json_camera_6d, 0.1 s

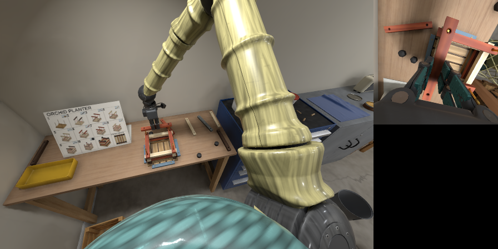R -195 6 834, 1 69 72, 23 70 -68, 21. Base. Head -27 46. Camera 782, 0 -69 -72
{"arm": {"position": [-0.195, 0.006, 0.834], "rotation": [0.972, -0.174, 0.158, 0.234, 0.698, -0.677], "gripper": 0.021}, "base": [0.000, 0.000, 0.000], "head": [-0.472, 0.803]}

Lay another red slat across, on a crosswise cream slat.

{"arm": {"position": [-0.194, 0.019, 0.847], "rotation": [0.972, -0.173, 0.159, 0.235, 0.698, -0.677], "gripper": 0.000}, "base": [0.000, 0.000, 0.000], "head": [-0.471, 0.803]}
